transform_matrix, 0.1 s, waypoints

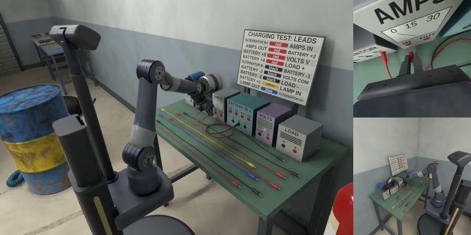R 586 129 49, 50 0 -87, 0 -100 0, 11. Base. Camera -215 -815 723, 45 75 -48, 82 -56 -10
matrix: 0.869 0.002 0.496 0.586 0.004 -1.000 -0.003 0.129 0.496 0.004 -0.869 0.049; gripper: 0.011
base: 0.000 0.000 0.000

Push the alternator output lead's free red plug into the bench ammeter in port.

matrix: 0.865 -0.010 0.502 0.597 -0.004 -1.000 -0.013 0.129 0.502 0.009 -0.865 0.050; gripper: 0.000
